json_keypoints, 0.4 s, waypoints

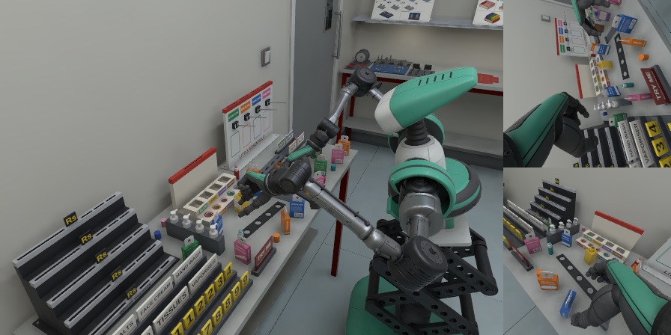R 472 102 948, -9 41 -91, 99 17 -2, 79, tips 15 2 125, 21 95 126, 4 97 125, -12 97 122, -28 98 105. L 537 452 1072, 64 27 -72, -37 93 1, 24, tips 15 -20 124, 15 -74 126, 6 -43 74, -10 -40 66, -22 -39 59. Base. Camera 222 1205 1675, 30 -81 -51, -94 -34 -3
{"right": {"points": [483.3, 52.7, 1056.3, 423.3, 93.8, 948.8, 521.0, 110.5, 946.3], "thumb": [15.2, 1.8, 125.3], "index": [20.9, 94.9, 126.0], "middle": [4.1, 97.0, 125.2], "ring": [-12.4, 96.9, 121.6], "little": [-28.2, 97.9, 105.5]}, "left": {"points": [459.5, 420.0, 1158.2, 528.6, 472.6, 1072.6, 545.0, 432.1, 1072.0], "thumb": [14.5, -20.0, 124.1], "index": [14.9, -74.1, 125.7], "middle": [6.3, -43.4, 73.8], "ring": [-9.8, -40.2, 66.1], "little": [-21.5, -38.7, 59.3]}, "base": [0.0, 0.0, 0.000]}

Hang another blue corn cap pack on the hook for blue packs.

{"right": {"points": [481.7, 55.3, 1049.8, 419.8, 96.5, 942.2, 522.4, 113.0, 939.7], "thumb": [15.3, -2.9, 124.2], "index": [20.9, 96.8, 125.6], "middle": [4.0, 96.5, 125.3], "ring": [-12.5, 96.6, 121.6], "little": [-28.1, 97.8, 105.7]}, "left": {"points": [459.3, 419.6, 1158.5, 528.4, 472.4, 1072.9, 544.8, 431.6, 1072.4], "thumb": [14.7, -19.9, 124.2], "index": [15.3, -73.8, 125.0], "middle": [6.3, -44.1, 73.5], "ring": [-9.9, -40.5, 65.5], "little": [-21.3, -38.6, 59.3]}}
